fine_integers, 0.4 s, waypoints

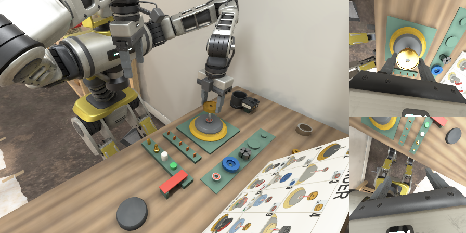R 230 -52 1072, 0 0 -100, 50 -87 0, 92. L 395 131 902, 0 0 -100, 98 -18 0, 56. Base. Camera 639 -371 1289, -50 60 -63, 78 63 -1
22950,-5226,107162,-30335,-8084,30,9200,39506,13078,90244,24167,20056,19,5570,0,0,0

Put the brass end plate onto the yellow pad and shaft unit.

22946,-5227,107158,-30335,-8086,29,9200,39515,13086,88050,24162,20057,23,5170,-11,-2,0
